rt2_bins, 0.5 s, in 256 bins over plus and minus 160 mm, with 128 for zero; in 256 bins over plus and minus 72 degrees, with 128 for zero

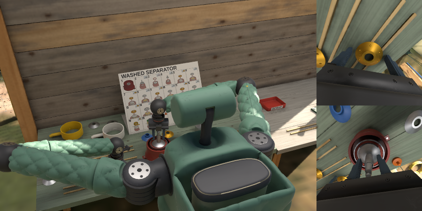R 608 -1 131, 1 1 -100, -30 -95 -1, 44. L 507 263 18, 0 0 -100, -92 -39 -1, 96. Base. Camera -657 407 1199, 80 -26 -54, -32 -95 -2

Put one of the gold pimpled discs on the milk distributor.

0 127 126 181 128 128 128 153 128 128 127 128 128 128 103 128 128 128
